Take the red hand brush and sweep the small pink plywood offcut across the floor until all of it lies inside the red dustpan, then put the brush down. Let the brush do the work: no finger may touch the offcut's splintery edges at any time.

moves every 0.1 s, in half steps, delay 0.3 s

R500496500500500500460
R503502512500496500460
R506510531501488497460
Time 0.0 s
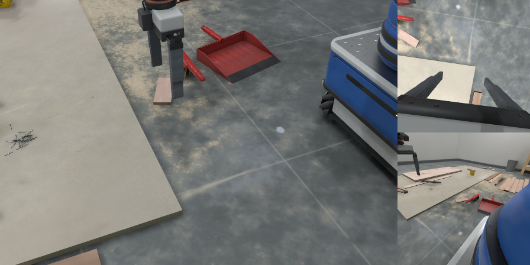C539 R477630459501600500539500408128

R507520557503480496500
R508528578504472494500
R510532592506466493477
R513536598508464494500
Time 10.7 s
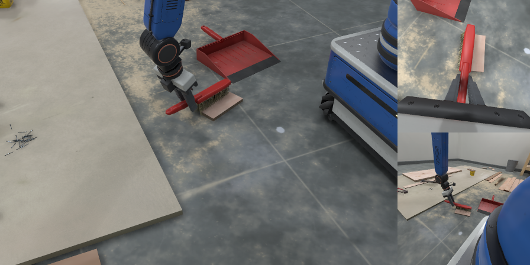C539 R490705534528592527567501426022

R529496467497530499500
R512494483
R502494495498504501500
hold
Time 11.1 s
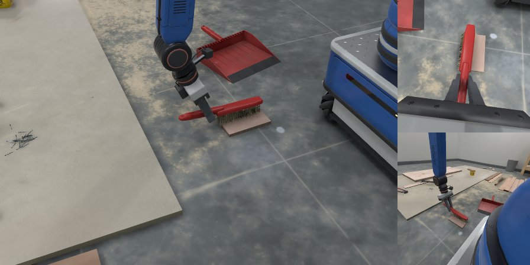C539 R503705521536592516538501407022

R500496500
hold
hold
R499496498
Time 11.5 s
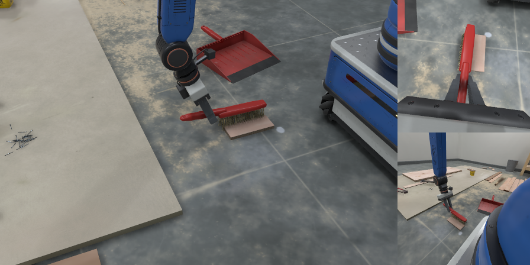C539 R504705520537592514534501406022

R500498496
R498498496498502501500
R499496498
hold
R500496500
R500496500
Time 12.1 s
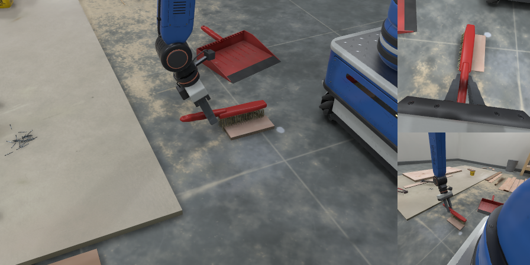C539 R504705519537592514534500406022

R501480502
R500460500501500502500
R510454475
R526464443501498497500
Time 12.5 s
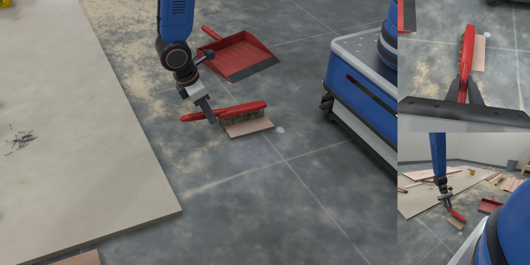C539 R504705519537592513534500406022

R535478419499496498500
R540490411499496498500
R536506421
R528520438500498500500
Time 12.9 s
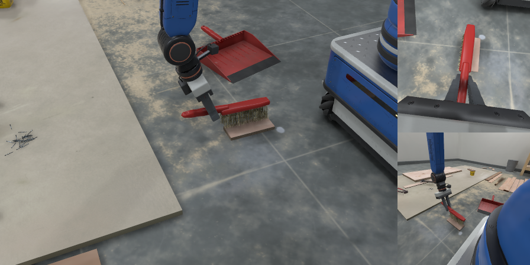C539 R507698514536592514534501406022

R516530464
R506532489
R497520512
R490504527499502498500
